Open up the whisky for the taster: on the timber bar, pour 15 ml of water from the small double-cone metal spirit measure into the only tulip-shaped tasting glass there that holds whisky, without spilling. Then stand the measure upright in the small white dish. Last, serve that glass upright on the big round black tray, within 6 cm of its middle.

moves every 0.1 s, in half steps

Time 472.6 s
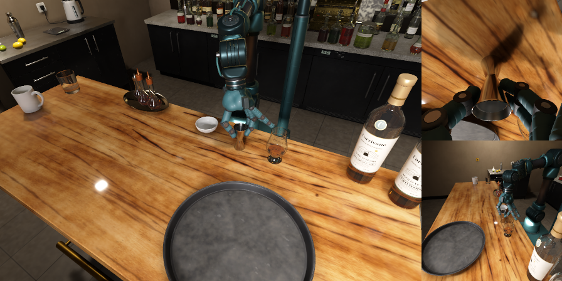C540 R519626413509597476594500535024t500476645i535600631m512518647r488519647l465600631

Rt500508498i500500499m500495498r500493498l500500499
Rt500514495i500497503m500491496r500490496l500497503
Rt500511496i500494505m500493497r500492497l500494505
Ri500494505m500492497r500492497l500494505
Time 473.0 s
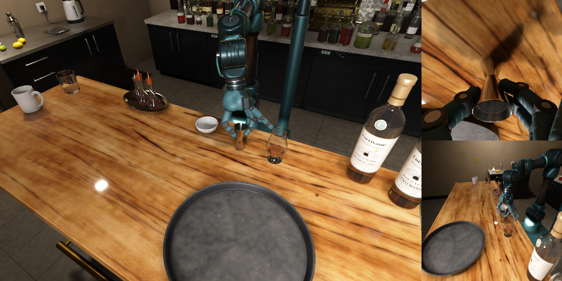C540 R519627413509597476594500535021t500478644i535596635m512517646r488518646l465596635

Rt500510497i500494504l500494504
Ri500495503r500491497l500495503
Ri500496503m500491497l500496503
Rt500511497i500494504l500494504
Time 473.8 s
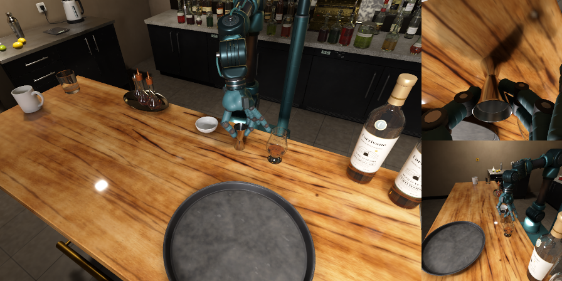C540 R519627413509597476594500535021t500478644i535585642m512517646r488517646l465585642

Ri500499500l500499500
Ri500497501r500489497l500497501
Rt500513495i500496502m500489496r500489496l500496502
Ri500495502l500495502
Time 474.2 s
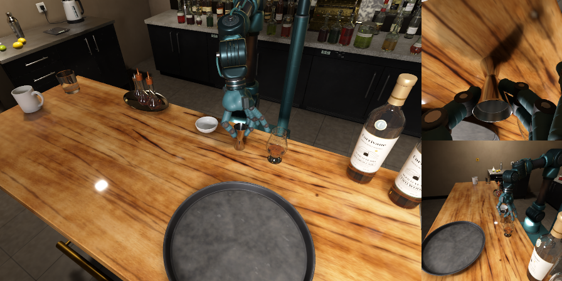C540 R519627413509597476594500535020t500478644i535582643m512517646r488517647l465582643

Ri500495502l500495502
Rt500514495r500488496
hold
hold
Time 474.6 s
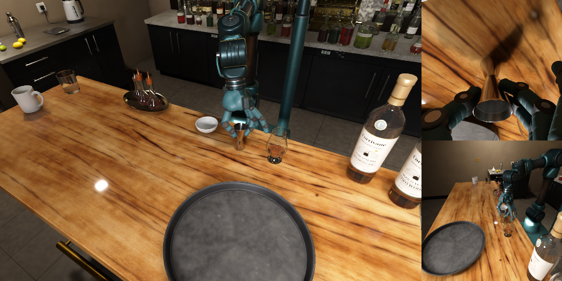C540 R519627413509597476594500535020t500478644i535578645m512517646r488517647l465578645

R500496500
R500486500
R501470499
R505446491499500499500
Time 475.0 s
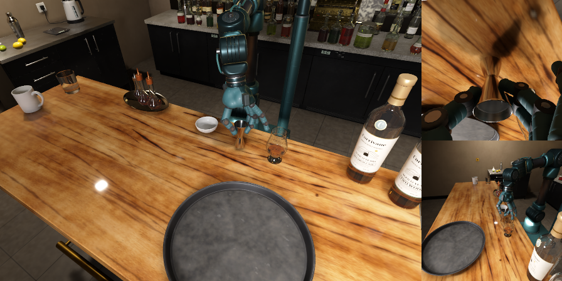C540 R519624413509597476594500535020t500478644i535578645m512517646r488517647l465578645

R509428478499498499500
R517426454497496497500
R527436431494494497500
R535452410493494496500
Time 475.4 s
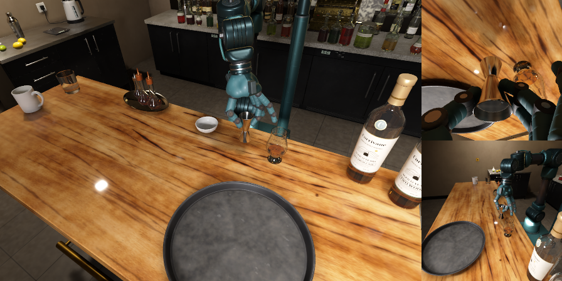C540 R523609403510596473593500537020t500478644i535578645m512517646r488517647l465578645

R542464403491492495500
R544474403491490495500
R550476408490486496500
R558484423490480496500
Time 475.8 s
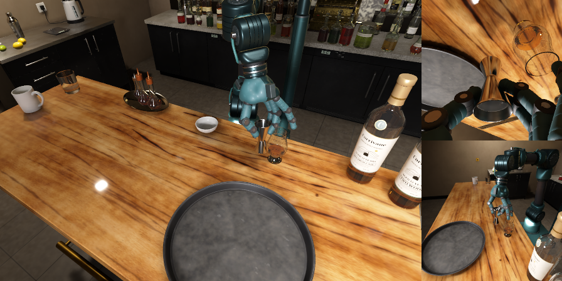C540 R531604386514594470590500543020t500478644i535578645m512517646r488517647l465578645

R565490440491474495500
R570496461493470496500
R574502475494466495500
R570510493494468495500
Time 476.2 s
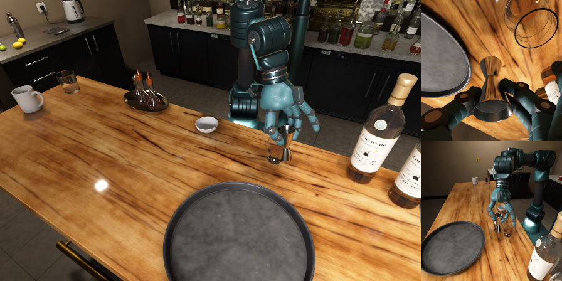C540 R546603377524592469579500562020t500478644i535578645m512517646r488517647l465578645

R560518505496472496500
R546524517496480496500
R531530525496488496500
R519532530
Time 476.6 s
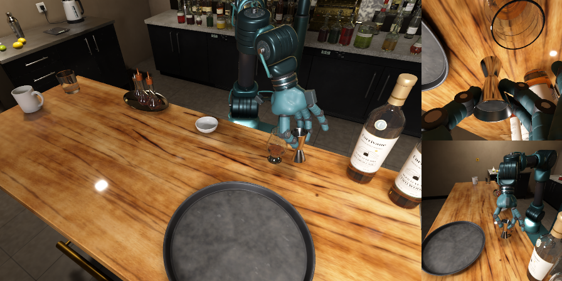C540 R555608380530591470571500571020t500478644i535578645m512517646r488517647l465578645

R513530530499498499500
R509526526499498499500
R505522521
R502512513
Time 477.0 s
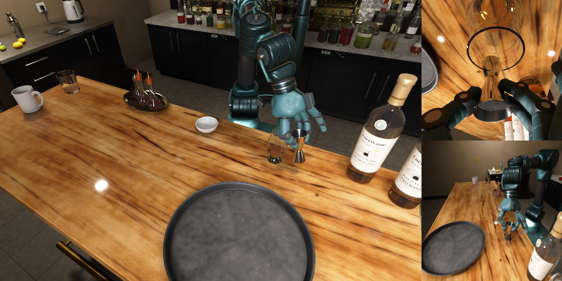C540 R556613385531590469570500572020t500478644i535578645m512517646r488517647l465578645

R500504506
hold
hold
hold
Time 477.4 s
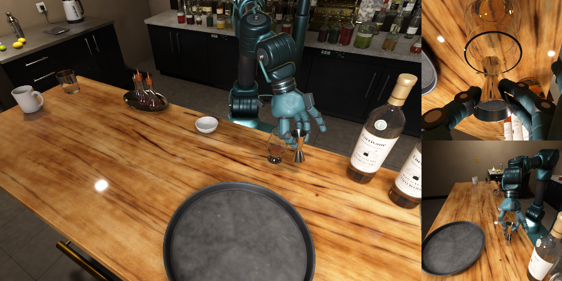C540 R556614385531590469570500571020t500478644i535578645m512517646r488517647l465578645

hold
hold
hold
hold
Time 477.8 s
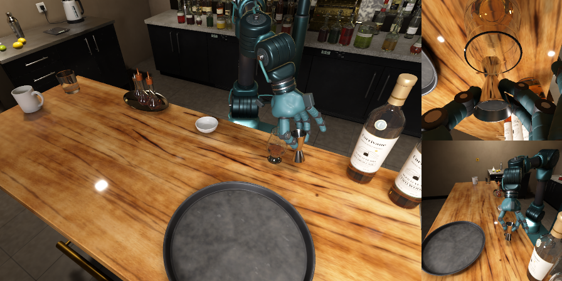C540 R556614385531590469570500571020t500478644i535578645m512517646r488517647l465578645

hold
hold
hold
hold
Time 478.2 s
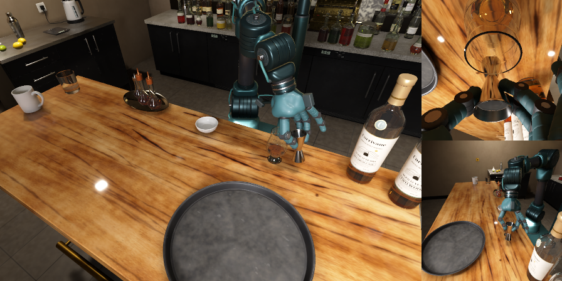C540 R556614385531590469570500571020t500478644i535578645m512517646r488517647l465578645

hold
hold
hold
R499500501499500499500
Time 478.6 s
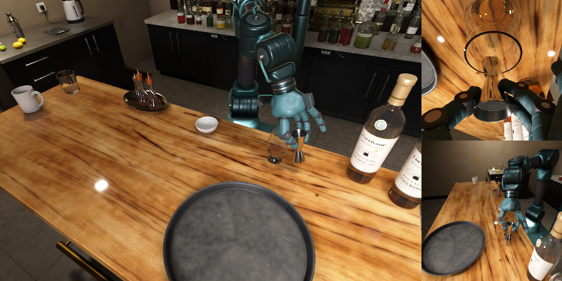C540 R556614385531590469570500571020t500478644i535578645m512517646r488517647l465578645

R492496509494500492500
R484494515488500486500
R477494520483502482500
R480496519483500482500
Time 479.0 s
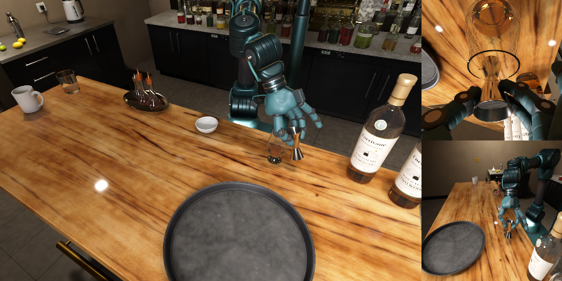C540 R553613388539584462570500571020t500478644i535578645m512517646r488517647l465578645

R484494518479500478500
R488492513476500476500
R492494509472500472500
R496500504473500470500
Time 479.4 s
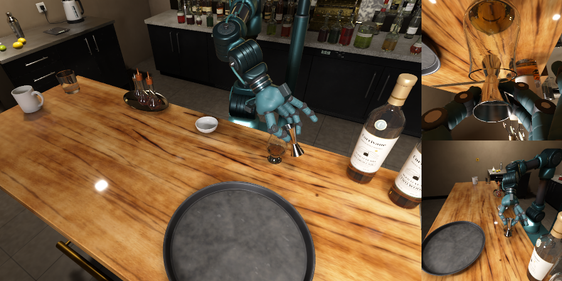C540 R552611390550572451570500571020t500478644i535578645m512517646r488517647l465578645

R497504503473500470500
R499504501472500472500
R499502501470500470500
R499500501472500472500
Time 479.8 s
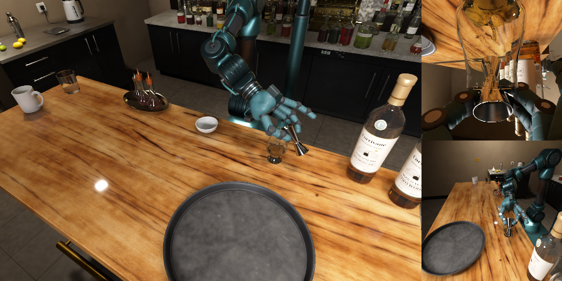C540 R552611390563547438570500571020t500478644i535578645m512517646r488517647l465578645

R497500500472500472500
R499500501473500473500
R499500501482500481500
R499500501
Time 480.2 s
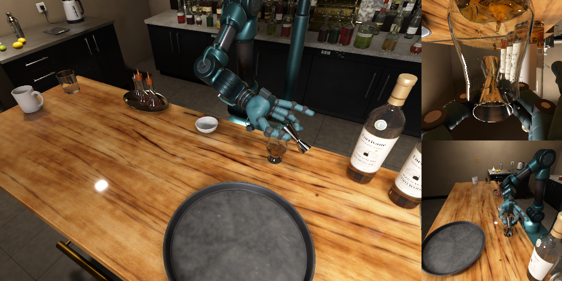C540 R551611390568527432570500571020t500478644i535578645m512517646r488517647l465578645

hold
hold
hold
hold
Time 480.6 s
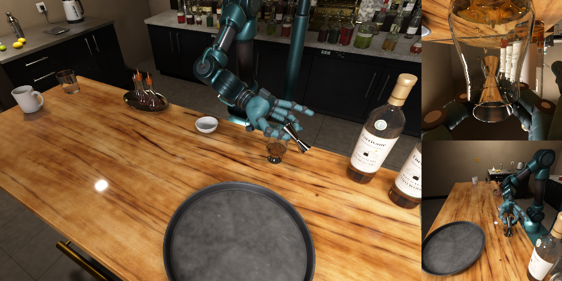C540 R551611390569527432570500571020t500478644i535578645m512517646r488517647l465578645

hold
R500500500501500501500
R501500499510500509500
R504500498521500522500
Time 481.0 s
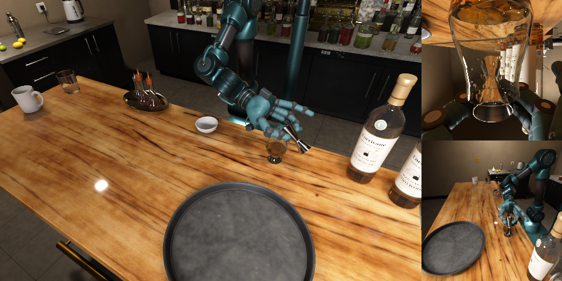C540 R552611390568532434570499571020t500478644i535578645m512517646r488517647l465578645

R503498497527500527500
R501498499527500527500
R499498499518500519500
hold
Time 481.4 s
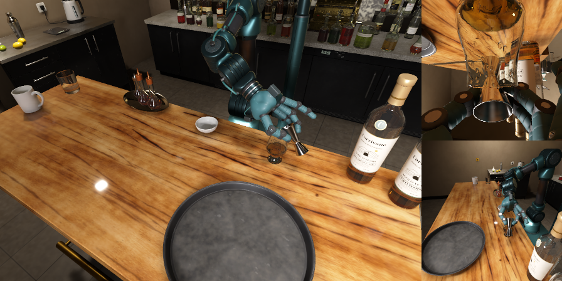C540 R552611390561552440570500571020t500478644i535578645m512517646r488517647l465578645

hold
hold
hold
hold
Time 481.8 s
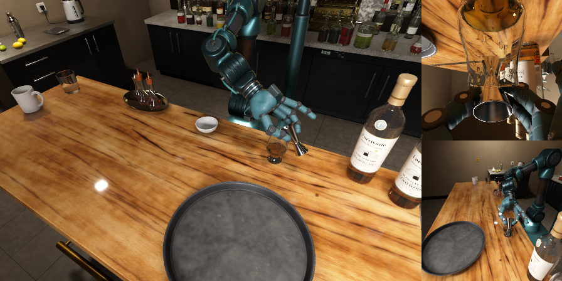C540 R552611390561552440570500571020t500478644i535578645m512517646r488517647l465578645

hold
R501486499
R501468499
R501442499500502500500
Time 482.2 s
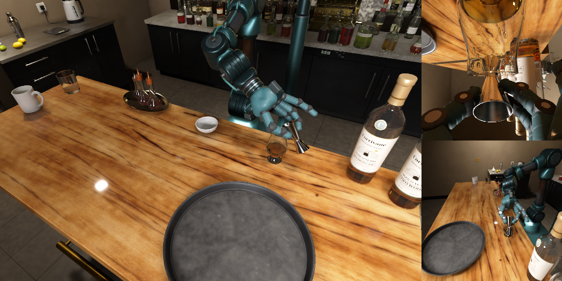C540 R552607390561552440570500571020t500478644i535578645m512517646r488517647l465578645

R499424501501504501500
R485426514506514505500
R469442526510524509500
R455468541513532512500
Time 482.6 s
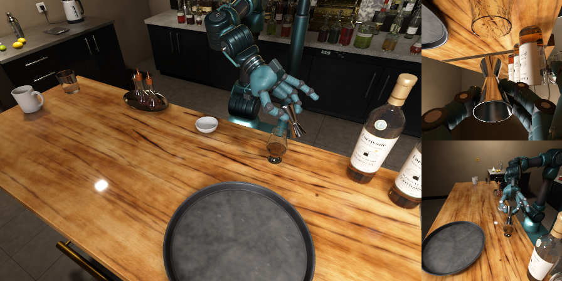C540 R548595393552557437578500563020t500478644i535578645m512517646r488517647l465578645

R448492542516534512500
R447506547518536510500
R447510544518536510500
R447510547519536509500
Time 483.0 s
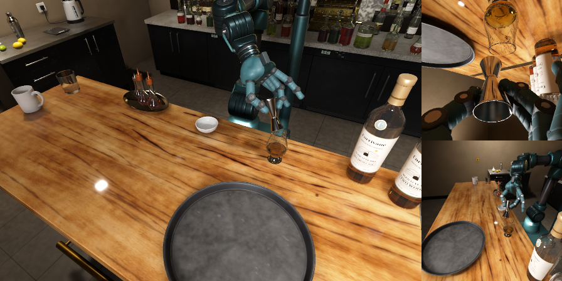C540 R538595401534567434589499545020t500478644i535578645m512517646r488517647l465578645

R447510544519536509500
R446510545520536507500
R446508545520536507500
R447510544520536505500
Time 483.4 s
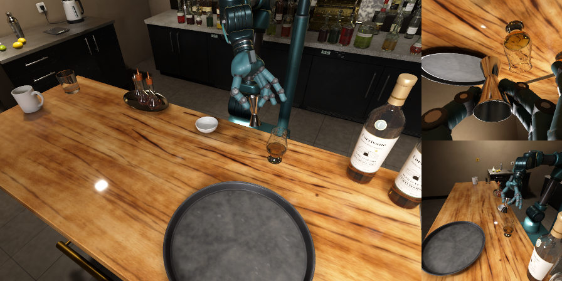C540 R526598411513577438598500520020t500478644i535578645m512517646r488517647l465578645

R447508544521536503500
R446510543521536503500
R446510543520536502500
R446510543521536500500
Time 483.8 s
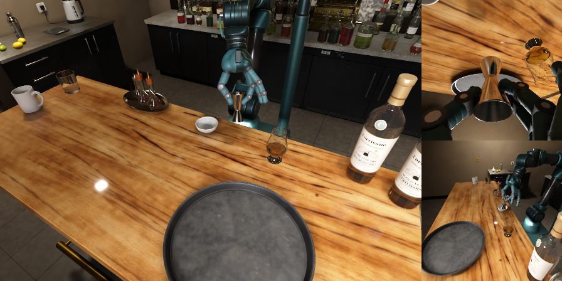C540 R515600420498585448600499496020t500478644i535578645m512517646r488517647l465578645

R446510543523536499500
R443510543521536497500
R443510543520536496500
R443510543521536495500
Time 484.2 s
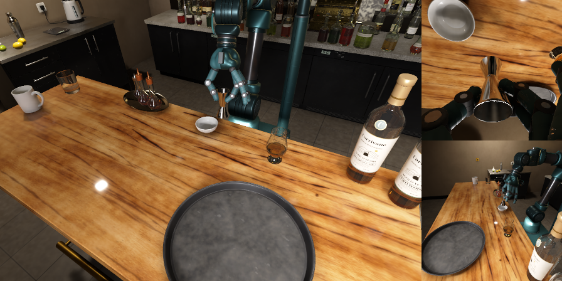C540 R505602427490591460597499474020t500478644i535578645m512517646r488517647l465578645

R444510541521534495500
R444518541519534493500
R445528540518534492500
R458548532514528494500
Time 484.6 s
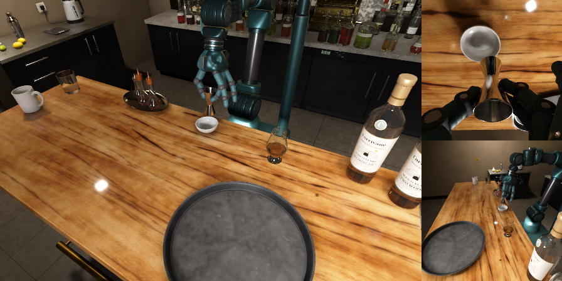C540 R495605436488596474588499453020t500478644i535578645m512517646r488517647l465578645

R471562520511518497500
R486558512
R493544505503504500500
R499522501
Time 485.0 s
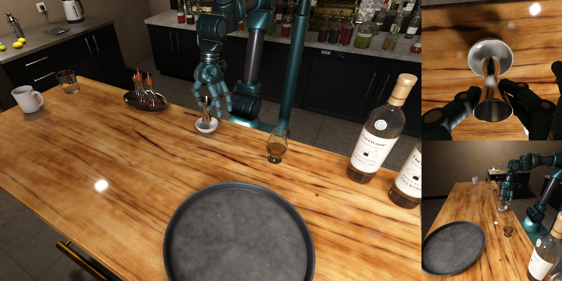C540 R491616439487597480584500445020t500478644i535578645m512517646r488517647l465578645

hold
hold
hold
hold
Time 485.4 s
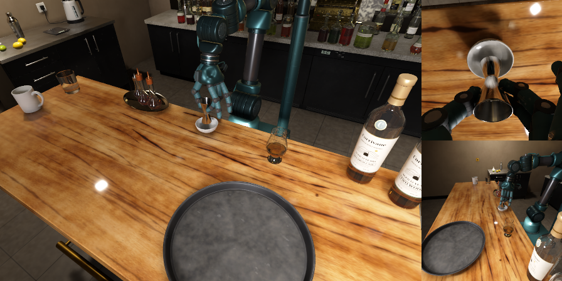C540 R491617439487597480584500445020t500478644i535578645m512517646r488517647l465578645

hold
hold
hold
hold
